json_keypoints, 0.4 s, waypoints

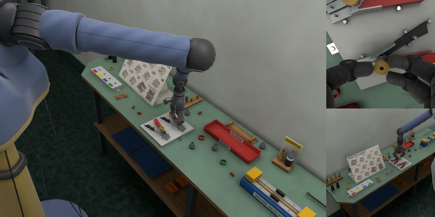R 475 -698 53, -1 0 -100, 91 42 -1, 20, tips 0 -22 158, 15 20 160, -15 20 160. Base. Camera -801 -862 1163, 77 15 -63, 21 -98 2
{"arm": {"points": [475.8, -697.8, 172.8, 457.0, -706.7, 53.0, 493.3, -689.9, 52.7], "thumb": [0.0, -22.1, 158.2], "index": [15.2, 20.4, 160.2], "middle": [-15.2, 20.1, 160.0]}, "base": [0.0, 0.0, 0.000]}

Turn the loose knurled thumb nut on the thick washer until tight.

{"arm": {"points": [476.9, -699.3, 173.4, 469.5, -718.7, 53.6, 483.5, -681.1, 53.3], "thumb": [0.0, -22.0, 158.3], "index": [15.2, 20.9, 160.3], "middle": [-15.2, 19.5, 160.1]}}
